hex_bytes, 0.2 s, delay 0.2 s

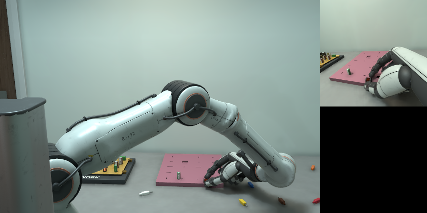R 165 569 1262, -71 65 26, 13 -25 96, 0, tips 30 53 177, 30 92 178, 8 57 91, -14 53 84, -30 54 77. Base. Camera 593, -1 23 97, 100 3 0

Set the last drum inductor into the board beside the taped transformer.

7F380480D800800800FFB800800800800800800800800800800800800800800800800800800
